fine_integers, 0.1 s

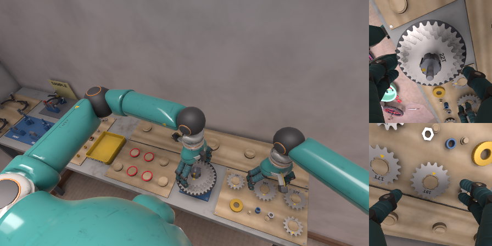R 392 -279 61, 1 4 -100, -37 93 3, 90, tips 0 -54 145, 12 53 147, -12 53 147. L 338 -51 115, -2 0 -100, 91 -41 -2, 102, tips 0 60 146, 12 -59 147, -12 -59 147. Base. Camera 13 -206 749, 59 31 -74, 36 -93 -10
39191,-27862,6146,-5851,30709,542,8958,0,-5397,14544,1151,5291,14715,-1151,5251,14701,33751,-5116,11512,-26283,-16903,286,10163,0,5991,14560,1152,-5868,14690,-1152,-5896,14656,0,0,0

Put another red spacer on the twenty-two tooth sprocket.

39183,-27868,6150,-5849,30708,540,9000,0,-5389,14546,1152,5330,14712,-1152,5289,14698,33597,-4094,15467,-26000,-17210,218,10214,0,6016,14554,1152,-5907,14683,-1151,-5909,14647,7,-17,0
